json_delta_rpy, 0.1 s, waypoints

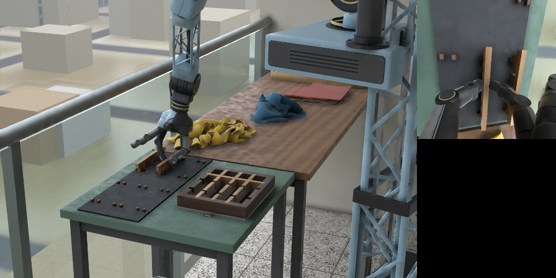R 813 -140 43, 17 15 -97, 94 26 20, 7, tips 0 -17 176, 30 124 157, 0 13 178, -30 123 158. Camera -656 1460 856, 59 -74 -32, -78 -63 0

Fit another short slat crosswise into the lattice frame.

{"arm": {"position": {"x": 0.1, "y": -0.1, "z": 16.8}, "rotation": {"roll": 0.2, "pitch": -0.3, "yaw": 0.2}, "grip": 0.00, "thumb": {"thumb_x": 0.0, "thumb_y": 26.0, "thumb_z": -14.0}, "index": {"index_x": 0.0, "index_y": -9.0, "index_z": 8.0}, "middle": {"middle_x": 0.0, "middle_y": -38.0, "middle_z": -24.0}, "ring": {"ring_x": 0.0, "ring_y": -8.0, "ring_z": 6.0}}}
